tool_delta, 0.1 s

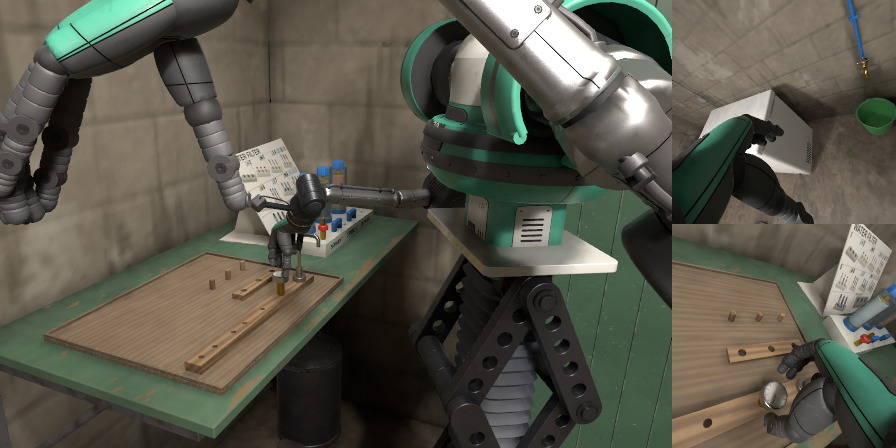R -121 446 1090, -10 99 -4, -38 0 92, 51, tips 15 13 124, 23 79 126, 7 80 125, -10 40 66, -21 40 59. L -121 80 311, 0 100 0, 99 0 11, 96, tips 15 12 123, 21 -106 124, 4 -106 125, -13 -107 122, -28 -104 102. Base. Camera 542, 0 30 95, 100 -1 0

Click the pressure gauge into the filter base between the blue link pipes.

R498500515500500500490t500505501i500495500m500495500r500500500l499500500 B500500500
